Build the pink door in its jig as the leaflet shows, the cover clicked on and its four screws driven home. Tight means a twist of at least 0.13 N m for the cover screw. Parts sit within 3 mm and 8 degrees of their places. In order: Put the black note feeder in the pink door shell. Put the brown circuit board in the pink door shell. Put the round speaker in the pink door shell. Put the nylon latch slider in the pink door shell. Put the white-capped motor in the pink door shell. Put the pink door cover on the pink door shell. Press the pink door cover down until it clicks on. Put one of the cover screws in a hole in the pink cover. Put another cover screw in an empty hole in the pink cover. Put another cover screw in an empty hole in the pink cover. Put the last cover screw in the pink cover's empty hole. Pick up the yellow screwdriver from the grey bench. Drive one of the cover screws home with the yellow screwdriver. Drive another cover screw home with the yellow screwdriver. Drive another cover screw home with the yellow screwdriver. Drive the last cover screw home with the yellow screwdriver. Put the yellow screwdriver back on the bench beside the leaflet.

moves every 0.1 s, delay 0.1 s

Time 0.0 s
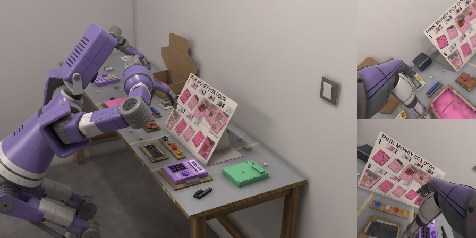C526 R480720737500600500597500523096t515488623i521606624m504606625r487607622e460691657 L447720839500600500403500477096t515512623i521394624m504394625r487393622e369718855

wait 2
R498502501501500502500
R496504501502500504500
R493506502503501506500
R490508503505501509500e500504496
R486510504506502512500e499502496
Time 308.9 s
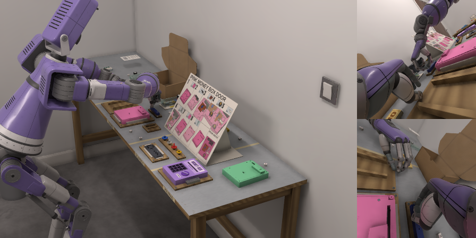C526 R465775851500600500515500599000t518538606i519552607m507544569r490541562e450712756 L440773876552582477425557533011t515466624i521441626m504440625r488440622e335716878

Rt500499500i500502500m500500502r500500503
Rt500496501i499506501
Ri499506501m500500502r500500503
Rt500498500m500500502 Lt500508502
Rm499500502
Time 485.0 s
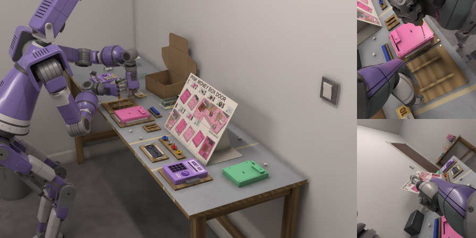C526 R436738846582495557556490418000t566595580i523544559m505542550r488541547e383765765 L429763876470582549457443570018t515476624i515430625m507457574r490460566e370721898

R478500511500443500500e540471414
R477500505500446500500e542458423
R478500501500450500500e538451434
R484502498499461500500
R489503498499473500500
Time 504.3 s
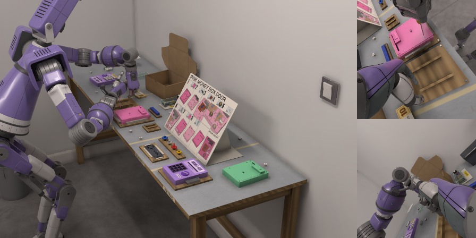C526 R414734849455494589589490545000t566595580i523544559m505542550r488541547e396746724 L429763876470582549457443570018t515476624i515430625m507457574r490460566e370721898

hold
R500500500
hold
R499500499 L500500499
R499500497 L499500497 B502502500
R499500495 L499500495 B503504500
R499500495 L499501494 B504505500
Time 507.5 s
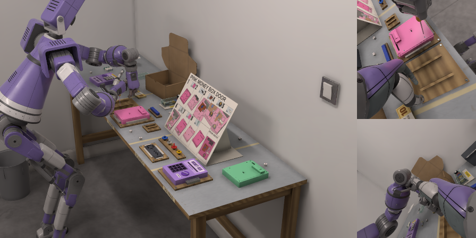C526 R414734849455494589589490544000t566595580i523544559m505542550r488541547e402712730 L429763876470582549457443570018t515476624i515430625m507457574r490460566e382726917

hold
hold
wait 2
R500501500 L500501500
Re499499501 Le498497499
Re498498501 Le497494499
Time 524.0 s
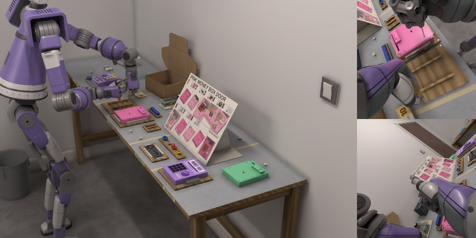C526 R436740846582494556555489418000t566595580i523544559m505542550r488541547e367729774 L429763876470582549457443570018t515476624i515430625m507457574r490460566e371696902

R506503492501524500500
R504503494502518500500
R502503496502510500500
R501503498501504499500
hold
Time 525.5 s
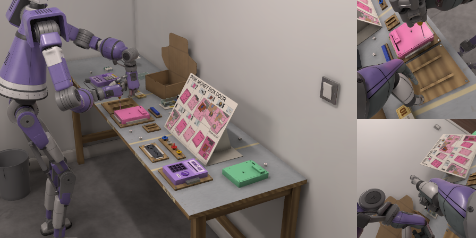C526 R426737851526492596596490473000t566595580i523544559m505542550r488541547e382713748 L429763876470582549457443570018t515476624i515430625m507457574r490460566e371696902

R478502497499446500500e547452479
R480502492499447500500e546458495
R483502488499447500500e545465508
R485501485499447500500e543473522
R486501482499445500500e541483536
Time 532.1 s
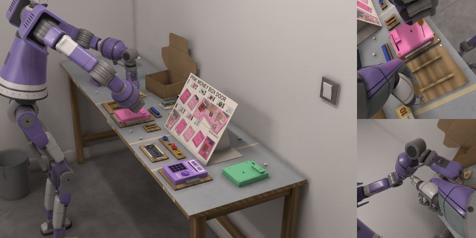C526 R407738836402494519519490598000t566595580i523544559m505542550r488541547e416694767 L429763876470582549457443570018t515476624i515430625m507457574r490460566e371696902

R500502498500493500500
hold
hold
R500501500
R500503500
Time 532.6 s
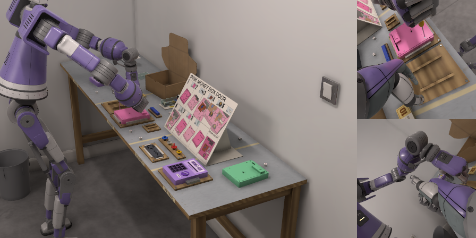C526 R407739835401494513513490599000t566595580i523544559m505542550r488541547e417694770 L429763876470582549457443570018t515476624i515430625m507457574r490460566e371696902

R499505499
R498505499501501500500
R498504502500507500500
R499504505499514500500
R501503508499521501500
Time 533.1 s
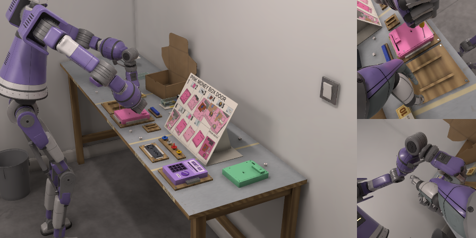C526 R407740836402495519519490598000t566595580i523544559m505542550r488541547e416695769 L429763876470582549457443570018t515476624i515430625m507457574r490460566e371696902

R502503510500527502500e487499470
R503503511500532502500
R505503512500535502500
R507503513500538502500
R510504513500540502500
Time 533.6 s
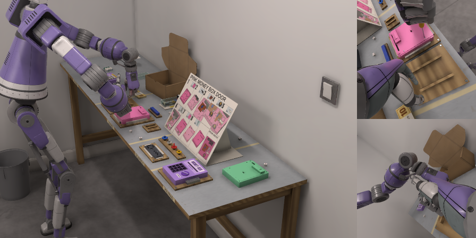C526 R410740845429495571571488570000t566595580i523544559m505542550r488541547e406695750 L429763876470582549457443570018t515476624i515430625m507457574r490460566e371696902

R512504511500540502500
R513504509501540502500
R514504507501539502500e462528494
R515504506501540502500
R516504504501539502500
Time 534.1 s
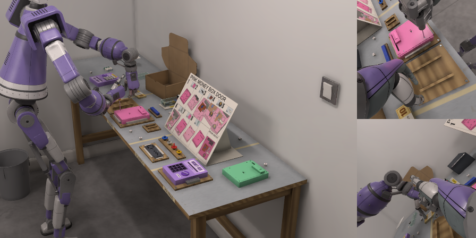C526 R420740851491494599599488509000t566595580i523544559m505542550r488541547e388707744 L429764876470582549457443570018t515476624i515430625m507457574r490460566e371696903

R516504501501540502500
R516504499502540502500
R517504496502541501500e459536541
R516504494501542501500e464532549
R515504492502543501500e467529558
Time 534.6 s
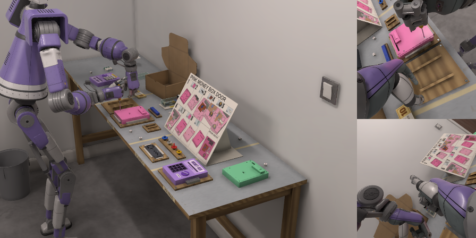C526 R431740850559494581580488441000t566595580i523544559m505542550r488541547e366725760 L429763876470582549457443570018t515476624i515430625m507457574r490460566e371696903

R514504490502541501500e473522561
R512504489502538500500e482515561
R509504490502533500500e490509554
R506504491502525500500
R503503495502515500500
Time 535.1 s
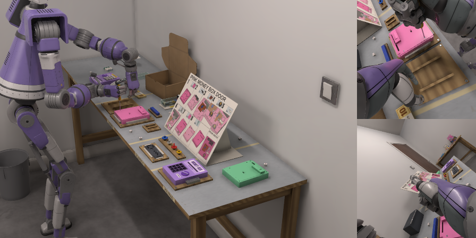C526 R438740843593495535535489407000t566595580i523544559m505542550r488541547e358732783 L429764876470582549457443570018t515476624i515430625m507457574r490460566e371696902

R501503498
hold
hold
R499498498
R499494498501498498500
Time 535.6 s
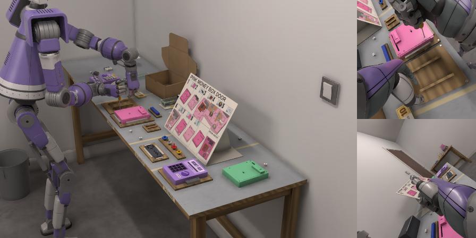C526 R438740842596496528527489404000t566595580i523544559m505542550r488541547e357732788 L429763876470582549457443570018t515476624i515430625m507457574r490460566e372696903

R497492503501486498500
R493494509501471499500
R487498513501456499500e518484429
R482499514501446499500e535471419
R478500511500440500500e549457421
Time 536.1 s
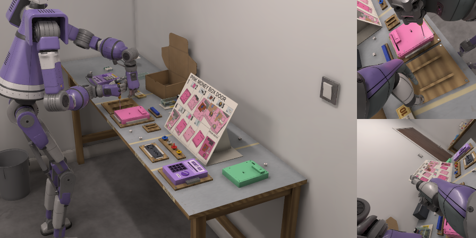C526 R434737848572493569568490427000t566595580i523544559m505542550r488541547e360730770 L429763876470582549457443570018t515476624i515430625m507457574r490460566e372696903

R476500507500440500500e557449436
R476500502499442500500e560446456
R477502497499444500500e560448476
R481502491499448500500e557454494
R484502488499449500500
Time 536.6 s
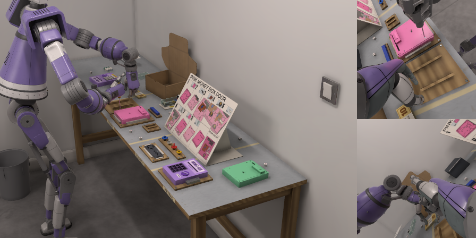C526 R416737850471492595595489529000t566595580i523544559m505542550r488541547e394701743 L429763876470582549457443570018t515476624i515430625m507457574r490460566e371696902

R485501485499447500500
R486500482499445500500
R489501480498446500500
R494501482498454499500
R498501487499466499500
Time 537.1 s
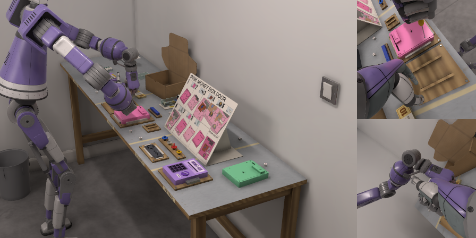C526 R408738839407494536536490593000t566595580i523544559m505542550r488541547e413694759 L430763876470582549457443570018t515476624i515430625m507457574r490460566e371696903

R499502491500476500500
R500503495500485500500
R500502497
hold
hold
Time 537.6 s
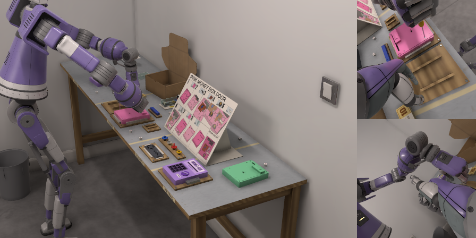C526 R407739835401494513513490599000t566595580i523544559m505542550r488541547e416695769 L429763876470582549457443570018t515476624i515430625m507457574r490460566e371696903

hold
R500501501
R500503501
R499505499499500500500
R498506499499501500500
R498504502500507500500
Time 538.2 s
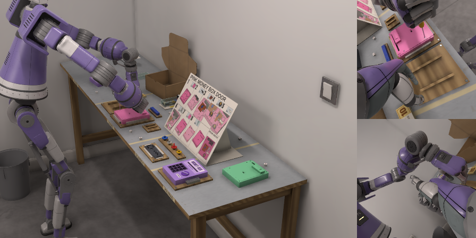C526 R407740835401494513513490599000t566595580i523544559m505542550r488541547e416696770 L429763876470582549457443570018t515476624i515430625m507457574r490460566e371696903

R499504505500514500500
R501504507499521501500
R502503509499526502500
R503503511500531502500
R505504513500536502500e478503468
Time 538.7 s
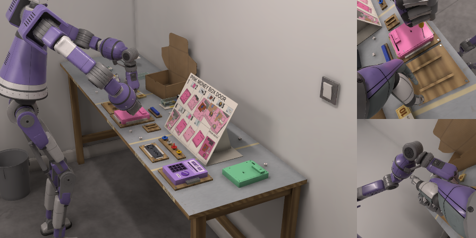C526 R408740840410496544544489589000t566595580i523544559m505542550r488541547e410695755 L429764876470582549457443570018t515476624i515430625m507457574r490460566e371696902

R507504513500539502500
R509504512500539502500
R511504511500539502500
R512504509501539503500
R514503507501539503500
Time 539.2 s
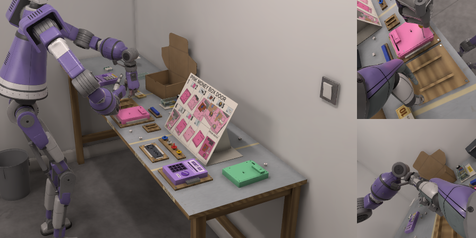C526 R414740848452495588587488547000t566595580i523544559m505542550r488541547e398699744 L429763876470582549457443570018t515476624i515430625m507457574r490460566e371696902

R515504506501539502500e454534503
R515504504501539502500e452537512
R515504501501539502500e451538522
R516504499502540501500e451538533
R517504497502542501500e453537544
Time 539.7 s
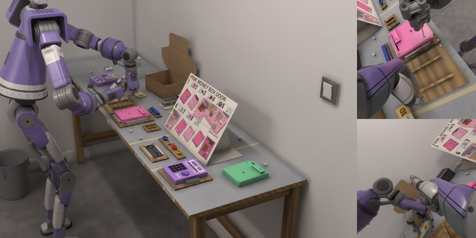C526 R425740851525495597596489474000t566595580i523544559m505542550r488541547e370719750 L429763876470582549457443570018t515476624i515430625m507457574r490460566e371696903

R516504494501542502500e458533553
R515504492502542501500e465527560
R514504490502541500500e474521565
R512504489502540500500e482514565
R509504490502533500500
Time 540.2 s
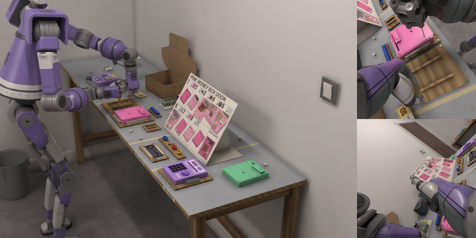C526 R436740846583495555554489417000t566595580i523544559m505542550r488541547e354732779 L429763876470582549457443570018t515476624i515430625m507457574r490460566e371696903

R506503491502525500500
R503499493502515499500
R499494497502504499500
R496492503502488499500
R493494509501471499500
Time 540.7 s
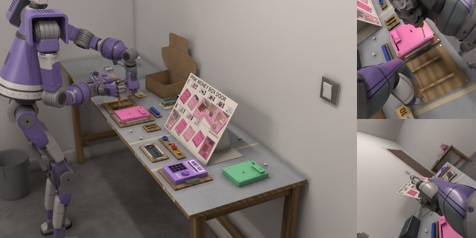C526 R438739842596495529528490405000t566595580i523544559m505542550r488541547e353732789 L429764876470582549457443570018t515476624i515430625m507457574r490460566e372696903

R488497512500456499500e518486426
R482499513500446499500e535474415
R478500511500440500500e551460417
R475501508500439500500e563450432
R476500502500444500500e566447455
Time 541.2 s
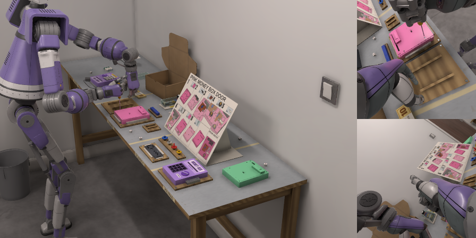C526 R427737851536493593592490463000t566595580i523544559m505542550r488541547e372717748 L429763876470582549457443570018t515476624i515430625m507457574r490460566e371696903

R479501497499447500500e565449475
R482502492499449500500e562454492
R484502488499449500500
R485501485499449500500
R486500482499446500500
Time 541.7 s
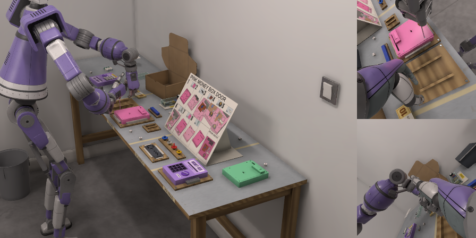C526 R413737848447493585585489552000t566595580i523544559m505542550r488541547e402696745 L429763876470582549457443570018t515476624i515430625m507457574r490460566e372696903

R489501480498445500500
R494501482498453499500
R497501486499464499500
R498502490499475500500
R500503494500485500500
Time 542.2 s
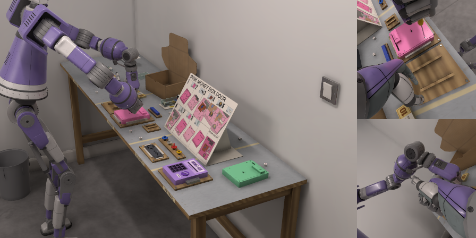C526 R407738837403494522523490597000t566595580i523544559m505542550r488541547e415695765 L430763876470582549457443570018t515476624i515430625m507457574r490460566e372696903

R500502497500492500500
hold
hold
R500502500
R500504500
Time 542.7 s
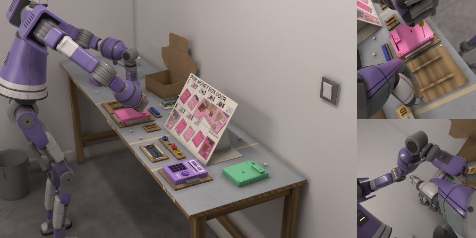C526 R407739835401494513513491599000t566595580i523544559m505542550r488541547e416696768 L429763876470582549457443570018t515476624i515430625m507457574r490460566e372696903

R499505500
R498505500500501500500
R498504502500507500500
R499504505500514500500
R501503507500521501500
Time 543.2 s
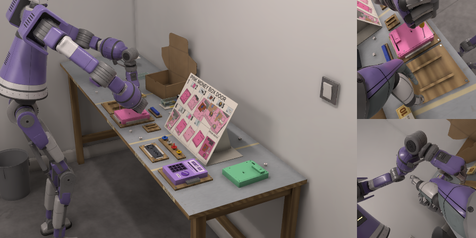C526 R407740836402495519520490598000t566595580i523544559m505542550r488541547e414696765 L429763876470582549457443570018t515476624i515430625m507457574r490460566e371696903

R502503510500526502500
R503503512500531502500e482500468
R505503513500536502500e477502468
R507503513500539502500e472507470
R509504512501540502500
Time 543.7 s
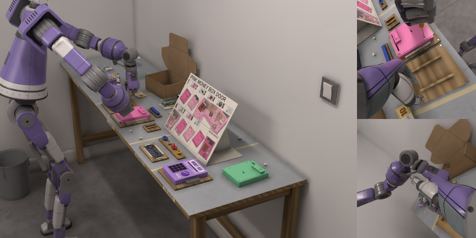C526 R410740844425495566566489574000t566595580i523544559m505542550r488541547e404696749 L429763876470582549457443570018t515476624i515430625m507457574r490460566e371696902

R511504511500539502500
R513504509500539503500
R514504508501540503500
R515504505501539502500
R515504503501539502500e447538513
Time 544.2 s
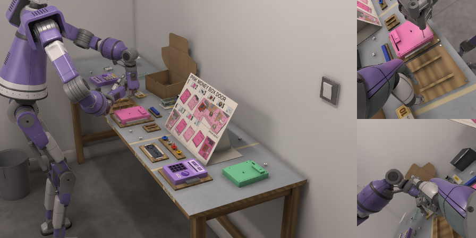C526 R419740851484494599598489515000t566595580i523544559m505542550r488541547e383709743 L429763876470582549457443570018t515476624i515430625m507457574r490460566e371696902

R516504501501540502500e446539524
R517504499501541501500e446539536
R517504497501543501500e448536547
R516504494502543501500
R515504492502542501500
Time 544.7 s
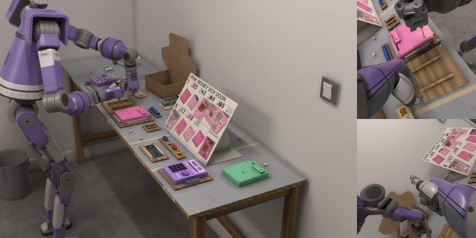C526 R429740851546495588588488453000t566595580i523544559m505542550r488541547e362724756 L429763876470582549457443570018t515476624i515430625m507457574r490460566e372696903

R514504490502540501500
R512504489502539500500
R509504490502533500500e498506555
R506504492502525500500e511502537
R503503495502515499500e511501521
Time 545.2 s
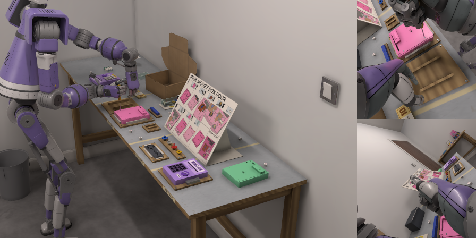C526 R438740843593495536535489407000t566594580i523544559m505542550r488541547e352732789 L429763876470582549457443570018t515476624i515430625m507457574r490460566e371696902

R501503498
hold
hold
R499498498
R498494498501498499500
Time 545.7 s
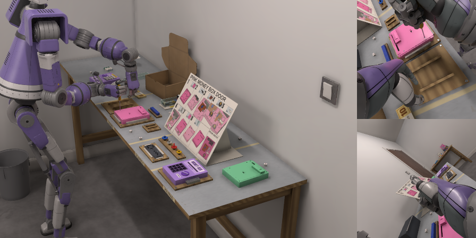C526 R439740842596495528527489404000t566594580i523544559m505542550r488541547e353732791 L429763876470582549457443570018t515476624i515430625m507457574r490460566e371696903

R497492503501486498500
R494494509501471499500
R487497513501456499500e517487427
R481499515501445499500e535475414
R478500511500441500500e551461418
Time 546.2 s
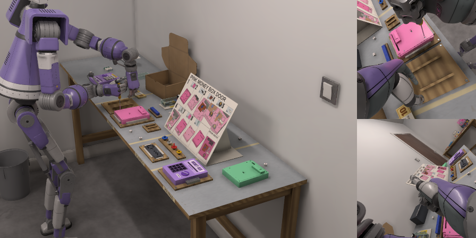C526 R434737847572493569568490428000t566595580i523544559m505542550r488541547e359727763 L429763876470582549457443570018t515476624i515430625m507457574r490460566e372696903

R476500507500440500500e563450431
R476499502500442500500e569446453
R478502497499445500500e569447474
R481502492499447500500
R483501488499448500500
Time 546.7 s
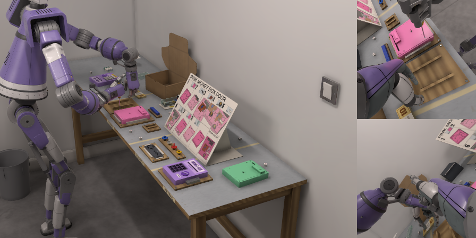C526 R418737851479492598597489520000t566595580i523544559m505542550r488541547e392703742 L429763876470582549457443570018t515476624i515430625m507457574r490460566e371696903

R484501485499447500500
R487501482499445499500
R489501480498445499500
R494501482498453499500
R497501486499466500500
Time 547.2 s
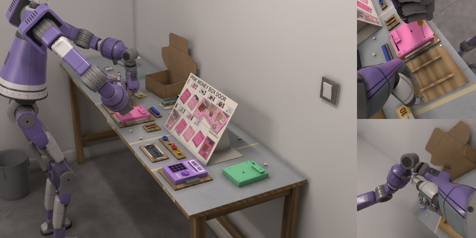C526 R408738840409493541542490590000t566595580i523544559m505542550r488541547e413695759 L430763876470582549457443570018t515476624i515430625m507457574r490460566e371696903

R499502491499477500500
R499503494500485500500
hold
hold
hold
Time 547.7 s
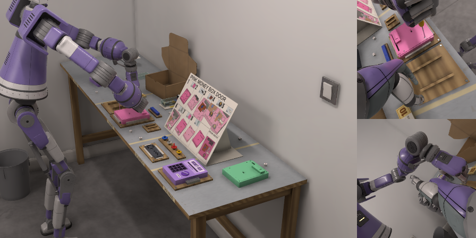C526 R407739835401493513513490599000t566595580i523544559m505542550r488541547e416696769 L429763876470582549457443570018t515476624i515430625m507457574r490460566e371696903

hold
Re504496503
hold
Re506493505
R500501500
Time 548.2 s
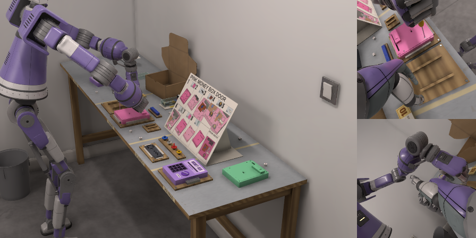C526 R407739835401493513513490599000t566595580i523544559m505542550r488541547e417694770 L429763876470582549457443570018t515476624i515430625m507457574r490460566e371696903

R501503500500500499500
R499505500
R498505499
R498505500500503500500
R499504502499509500500
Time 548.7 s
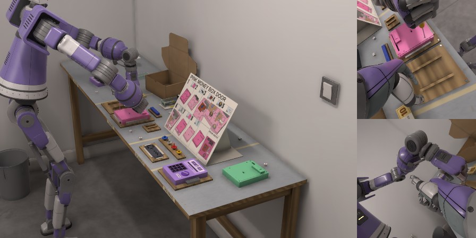C526 R407740835401494514515489598000t566595580i523544559m505542550r488541547e417695770 L429763876470582549457443570018t515476624i515430625m507457574r490460566e371696902

R500504505499517501500
R501503508499524502500
R503503511500529502500
R504504512500533502500
R506504513500536502500
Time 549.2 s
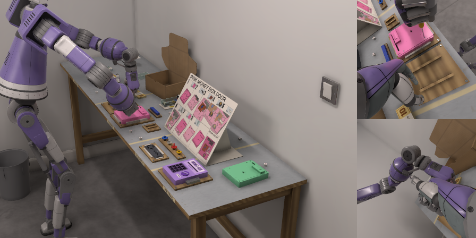C526 R408740841413495549549489587000t566595580i523544559m505542550r488541547e413694759 L429764876470582549457443570018t515476624i515430625m507457574r490460566e371696902

R508504512500539502500
R510504511500540502500
R512504510500539503500
R513503508501539503500
R514504506501539502500
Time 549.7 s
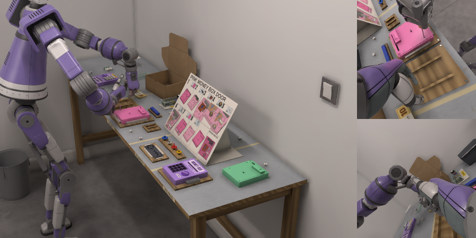C526 R416740850469495595595489530000t566595580i523544559m505542550r488541547e394702743 L429763876470582549457443570018t515476624i515430625m507457574r490460566e371696903

R515504505501540502500e457534506
R516504503501539502500e459535515
R517504501501540502500
R516504498502541502500
R516504495502542501500
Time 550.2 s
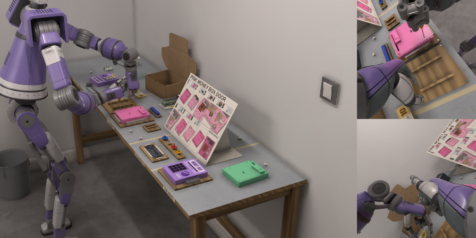C526 R428740851538495592592489462000t566595580i523544559m505542550r488541547e372719752 L429763876470582549457443570018t515476624i515430625m507457574r490460566e371696902

R516504493501543501500e463532553
R515504491502543501500e469527561
R513504490502541500500e479520562
R510504489502537500500e490513557
R508504490502530500500e496507548
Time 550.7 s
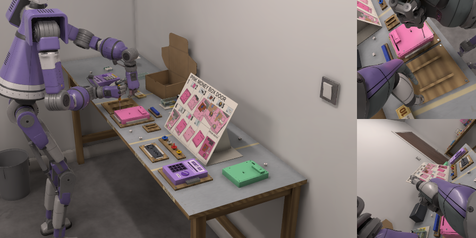C526 R437740845589495545544489411000t566594580i523544559m505542550r488541547e360731779 L429764876470582549457443570018t515476624i515430625m507457574r490460566e372696903

R505501492502521499500e498502533
R501496494502511499500
R498492498502498499500
R496492505502481499500
R492496510501465499500
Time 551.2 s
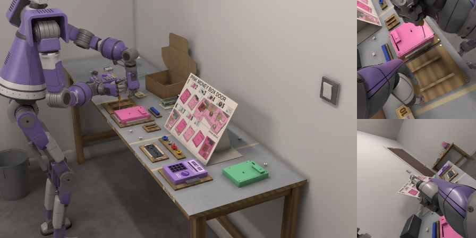C526 R437738843592495539538490408000t566594580i523544559m505542550r488541547e359732781 L429763876470582549457443570018t515476624i515430625m507457574r490460566e371696903

R485498513500451499500
R480499513500443499500
R476500511500439500500
R476500505500441500500
R477501499500444500500
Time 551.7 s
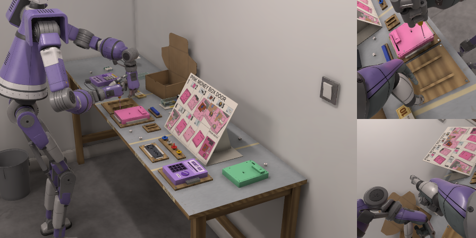C526 R426737851528493596595490471000t566595580i523544559m505542550r488541547e372719751 L429763876470582549457443570018t515476624i515430625m507457574r490460566e371696903

R480502495499447500500
R482502490499447500500
R484501487499449500500
R486501484499447500500e548475528
R487501480498443500500e546483542
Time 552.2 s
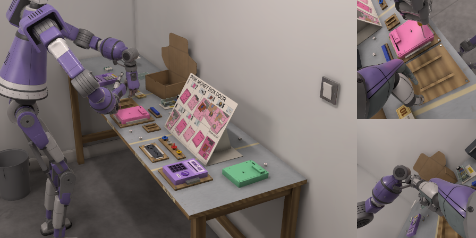C526 R412737847440492580580489559000t566595580i523544559m505542550r488541547e400697744 L429763876470582549457443570018t515476624i515430625m507457574r490460566e371696903

R491501480498448499500
R496501484498459499500
R498502488499471500500
R499503492499480500500
R500502496500489500500
